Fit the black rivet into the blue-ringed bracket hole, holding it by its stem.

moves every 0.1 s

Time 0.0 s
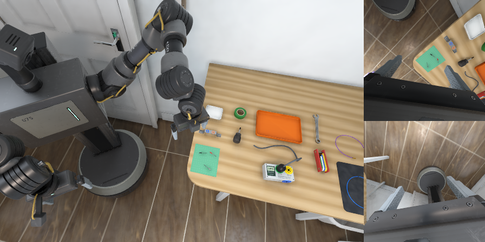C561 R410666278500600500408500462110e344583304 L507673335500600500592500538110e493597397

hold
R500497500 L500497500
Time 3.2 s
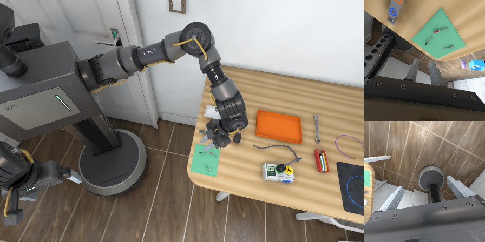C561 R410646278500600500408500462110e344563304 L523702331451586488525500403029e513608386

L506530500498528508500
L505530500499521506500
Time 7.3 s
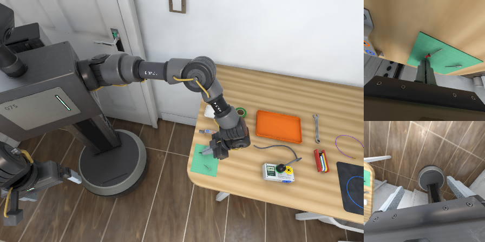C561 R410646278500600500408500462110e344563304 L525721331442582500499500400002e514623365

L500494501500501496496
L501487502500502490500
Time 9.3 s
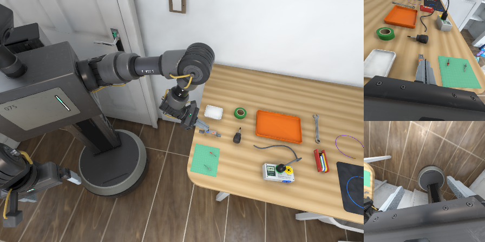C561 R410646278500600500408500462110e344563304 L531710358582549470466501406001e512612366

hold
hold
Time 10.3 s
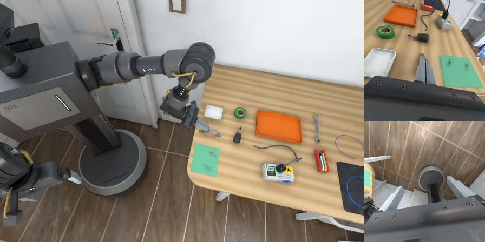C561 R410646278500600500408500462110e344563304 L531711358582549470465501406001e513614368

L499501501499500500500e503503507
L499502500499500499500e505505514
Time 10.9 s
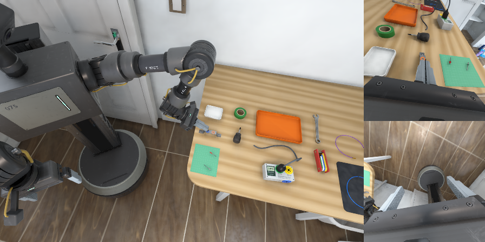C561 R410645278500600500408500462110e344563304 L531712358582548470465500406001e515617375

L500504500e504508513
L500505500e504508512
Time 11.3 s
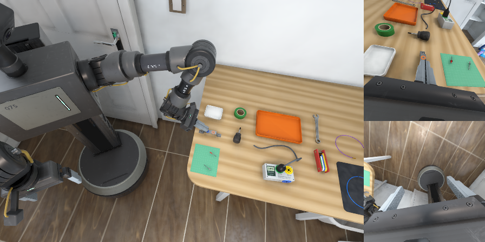C561 R410646278500600500408500462110e344563304 L531714358582548470465500406000e516620379

L501500501
L500499500
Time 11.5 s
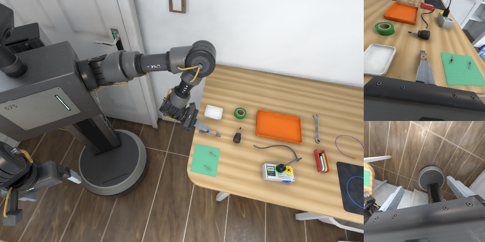C561 R410646278500600500408500462110e344563304 L530715359582548470466500406000e517620379

hold
hold
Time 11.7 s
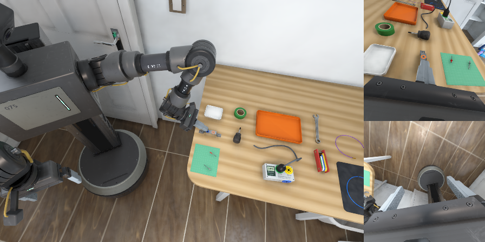C561 R410646278500600500408500462110e344563304 L530714358582548470465500406000e517620380

hold
hold
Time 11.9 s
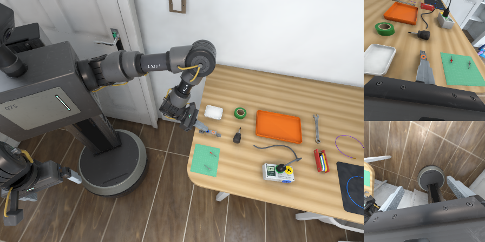C561 R410646278500600500408500462110e344563304 L530714358582548470465500406000e517620380

hold
hold
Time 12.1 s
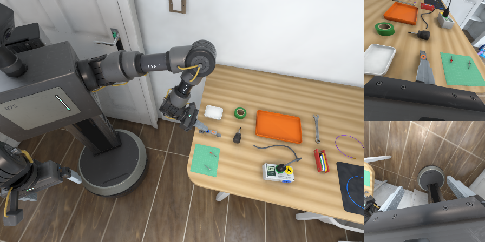C561 R410646278500600500408500462110e344563304 L530714358582548470465500406000e517620380

hold
hold
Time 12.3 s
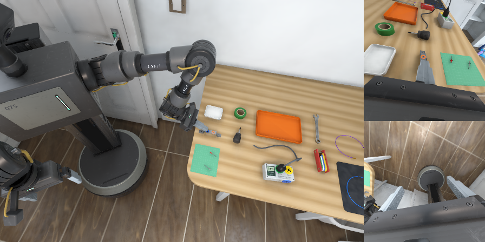C561 R410646278500600500408500462110e344563304 L530714358582548470465500406000e517620380

hold
hold
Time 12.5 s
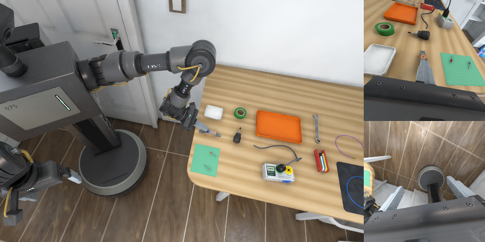C561 R410646278500600500408500462110e344563304 L530714358582548470465500406000e517620380

hold
hold
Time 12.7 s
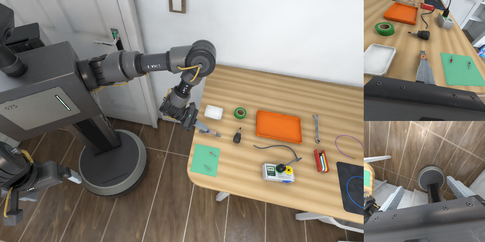C561 R410646278500600500408500462110e344563304 L530714358582548470465500406000e517620380

hold
hold
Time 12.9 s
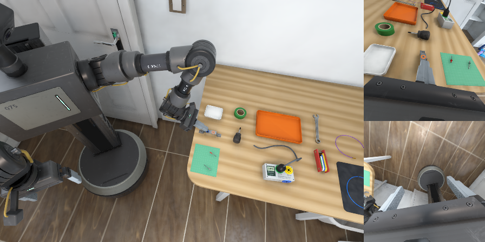C561 R410646278500600500408500462110e344563304 L530714358582548470465500406000e517620380

hold
hold
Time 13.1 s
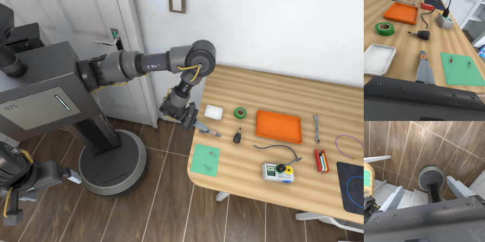C561 R410646278500600500408500462110e344563304 L530714358582548470465500406000e517620380

hold
hold
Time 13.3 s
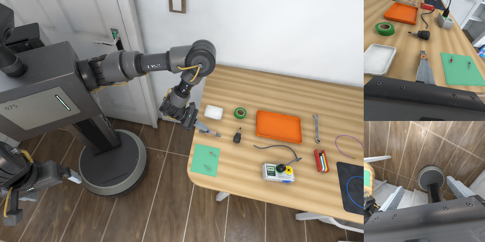C561 R410646278500600500408500462110e344563304 L530714359582548470465500406000e517620380

hold
hold
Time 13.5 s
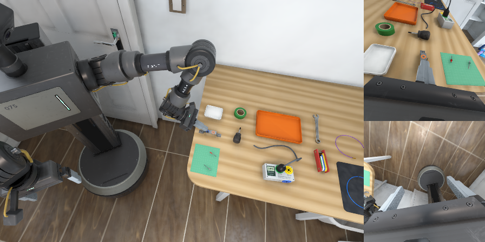C561 R410645278500600500408500462110e344563304 L530714358582548470466500406000e517620380

L501501499
hold
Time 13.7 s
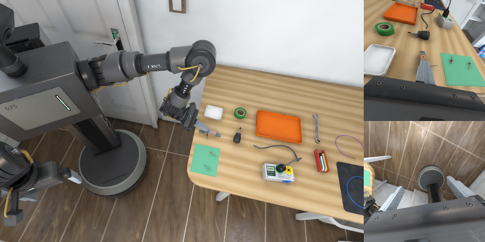C561 R410646278500600500408500462110e344563304 L531714358582548470465500406000e517620379

hold
hold
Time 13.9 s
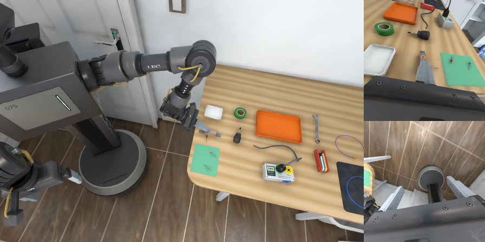C561 R410646278500600500408500462110e344563304 L531714358582548470465500406000e517620379

hold
hold
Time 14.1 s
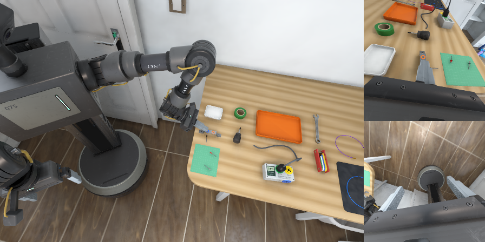C561 R410646278500600500408500462110e344563304 L531714358582548470465500406000e517620379

L499498498502500505528
L497496496503500510500e498490508
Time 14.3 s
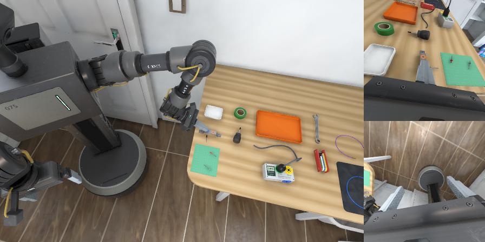C561 R410646278500600500408500462110e344563304 L531714358581550470465500406000e516619379

L494498495504501511500e505511542
L497499497503500508500e508540575
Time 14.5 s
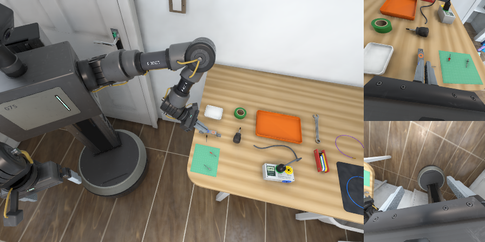C561 R410646277500600500408500462110e344563304 L529714356576558471465500406012e517619386

L504495503502499504500e501552582
Re500500502 L509491507502498502500e495539566
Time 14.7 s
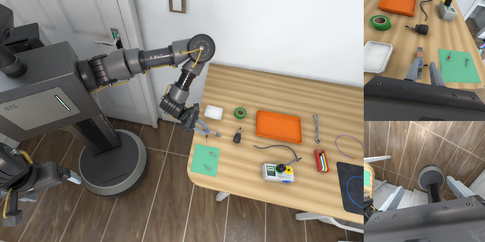C561 R410646278500600500408500462110e344563304 L529713357574561472465500406028e518630403

Re500500502 L505494504502498503500e493525544
Re500500501 L499498496502500505500e494516528
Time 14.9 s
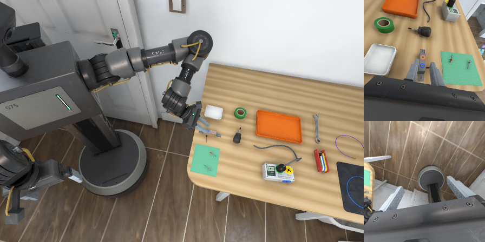C561 R411645278500600500408500461110e344563304 L531712358574562474466500406028e516635413

Re500500501 L496500493502501505500e496504515
Re500500501 L498499495502501505500e497491509
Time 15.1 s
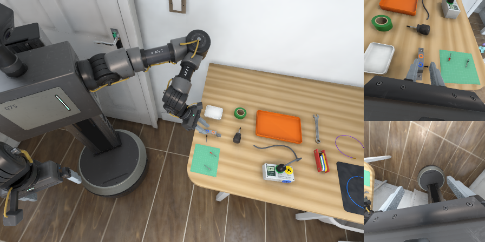C561 R410646278500600500408500462110e344563304 L530711356570566475466500406028e515637416

L500498499502500505500e496485506
L500497500501500505500
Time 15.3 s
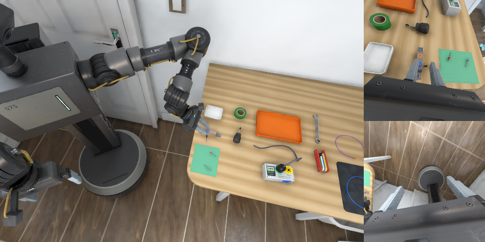C561 R410646278500600500408500462110e344563305 L530711356568569475466500406028e515634417

L499497499501500505500
L498497497503501509500
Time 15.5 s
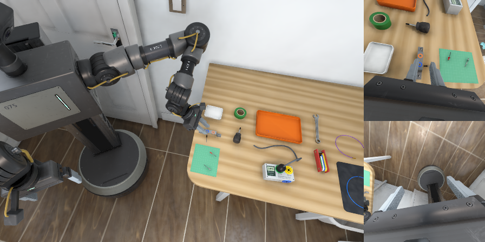C561 R410646278500600500408500462110e345562304 L530711356566572476466500406028e514630418

L498495494507504518500
L498493493511509524500
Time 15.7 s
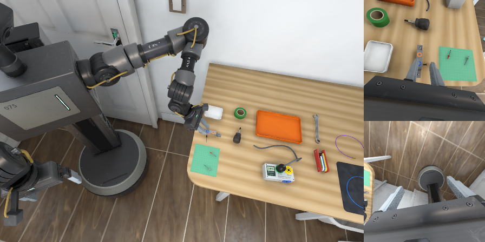C561 R410646278500600500408500462110e345563304 L530710355557579478464501407028e513625419

L497493493512517525500
L498495494512523524500
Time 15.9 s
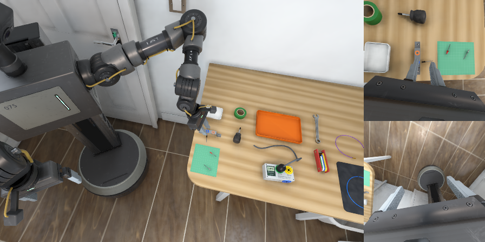C561 R410646278500600500408500462110e345562304 L529709354540590481454502411028e511619421

L499497494513526522500e501498493
L500498495515526520500e508504479
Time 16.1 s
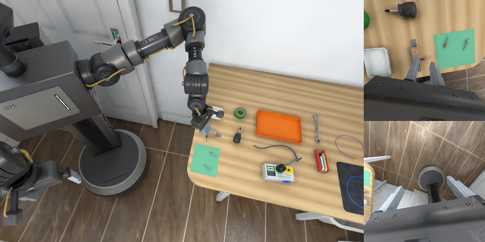C561 R410645278500600500408500462110e344563305 L529708353523596484439501421028e511618420

L500501496515525516500e509496468
L500501496513523512500
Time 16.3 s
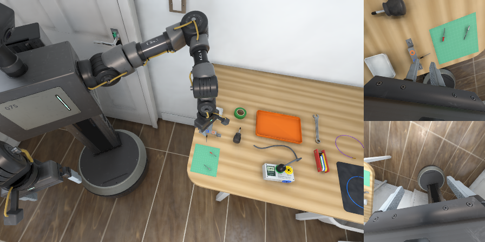C561 R410645278500600500408500462110e344563305 L529708352509599491426501433028e513618414

L499504495510527508500
L500505495506532504500
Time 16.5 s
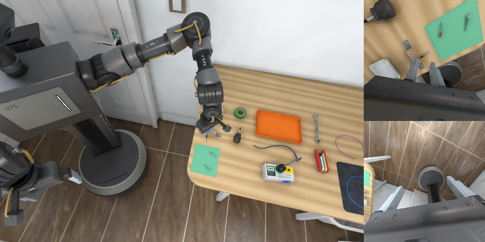C561 R410646278500600500408500462110e344563305 L529709351501600498415500448028e514614406

L501508496502535501500
L503510496500535500500
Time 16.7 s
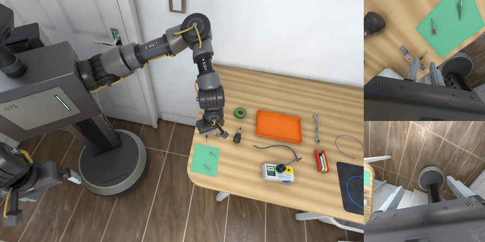C561 R410646278500600500408500462110e344563305 L529710350500600500405500470028e514612402

L503510497500532500500
L502510497500527500500
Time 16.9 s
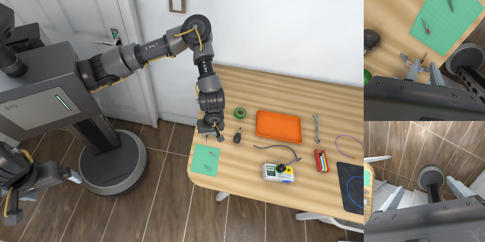C561 R410646278500600500408500462110e344563305 L530712349500600500401500488028e514611399

L501510497499518500500
L500510498499511500500
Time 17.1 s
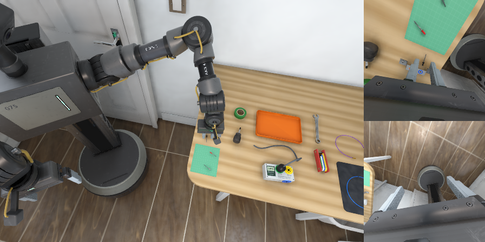C561 R410646278500600500408500462110e344563305 L530715348500600500400500508028e514612398

L500507500500505500500
hold
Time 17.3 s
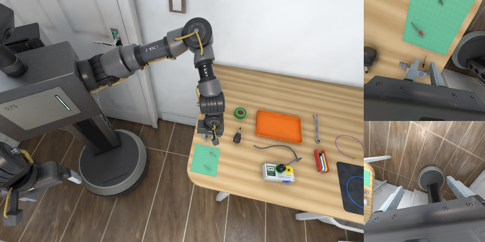C561 R410646278500600500408500462110e344563305 L530716348500600500401500512028e514612397

hold
hold
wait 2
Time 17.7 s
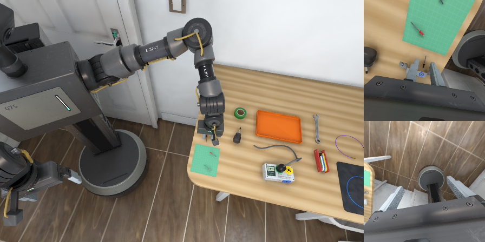C561 R410646278500600500408500462110e344563305 L530716348500600500401500512028e514612397

L500500500500500500497
L499502500500500500496
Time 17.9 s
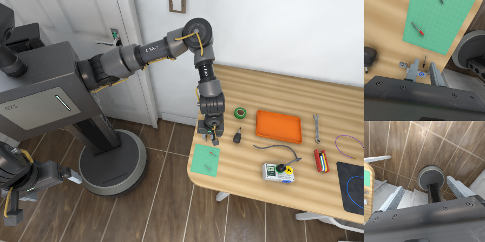C561 R410646278500600500408500462110e344563305 L530717348500600500401500512027e514612397

L499504500
L499506501500500500497
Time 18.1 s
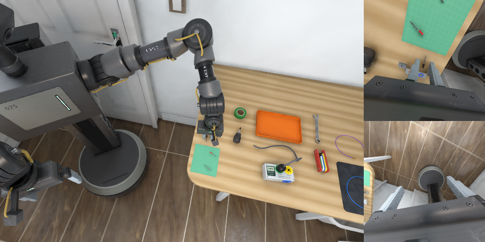C561 R410646278500600500408500462110e344563305 L530718348500600500401500512021e514613397

L499506501
L499506501499500500497
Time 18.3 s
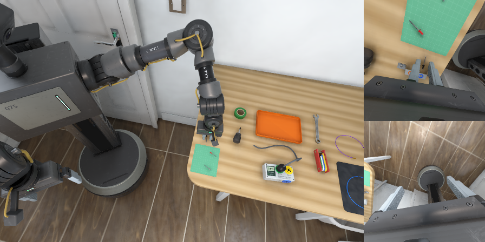C561 R410646278500600500408500462110e344563305 L530719349500600500401500512018e515614397

L499506500
L499506501500499500497
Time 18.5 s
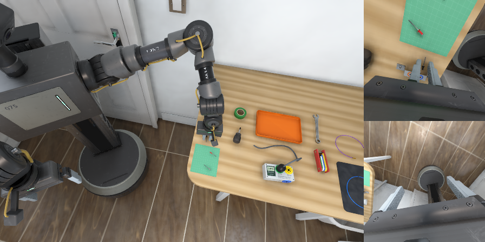C561 R410646278500600500408500462110e344563305 L530720349500600500401500512015e515615397

L499505501
L500505500500500500497
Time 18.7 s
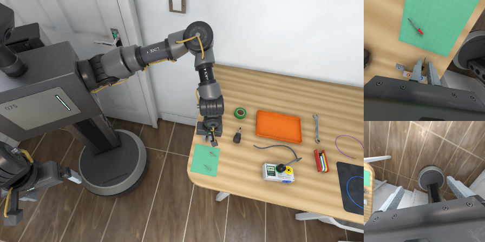C561 R410646278500600500408500462110e344563305 L530721349500600500401500511012e515615397

L500504499
L500504500500500500497
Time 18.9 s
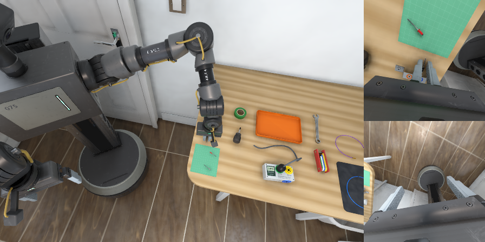C561 R410646278500600500408500462110e344563305 L530722349500600500401500512008e515616397

L499503500
L500502500
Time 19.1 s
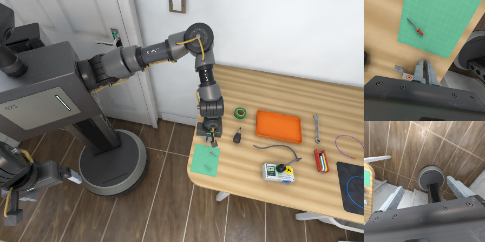C561 R410646278500600500408500462110e344563305 L530723349500600500401500511008e516616396

L500502500
L500500500
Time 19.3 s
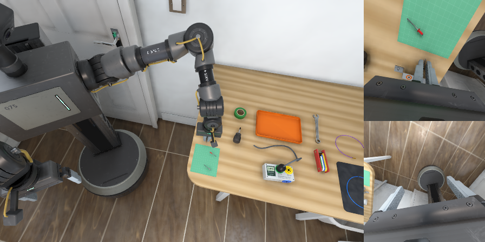C561 R410645278500600500408500462110e344563305 L530723349500600500401500511008e516616396

hold
hold
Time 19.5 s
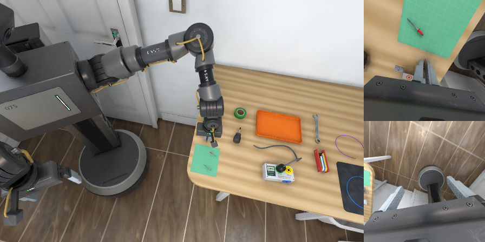C561 R410646278500600500408500462110e344563305 L530723349500600500401500512008e516616396

hold
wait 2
L500500500500500500497
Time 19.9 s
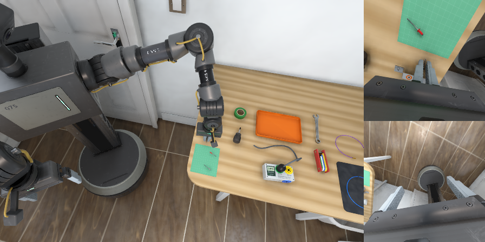C561 R410646278500600500408500462110e344563305 L530723349500600500401500512008e516616396

hold
hold
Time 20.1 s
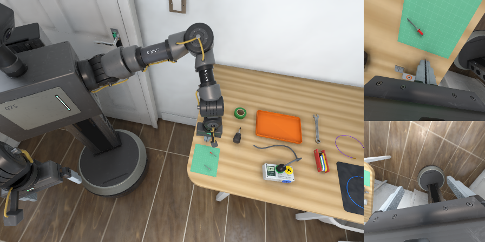C561 R410646278500600500408500462110e344563305 L530723349500600500401500512002e516616396

hold
hold
L499500500500500500496
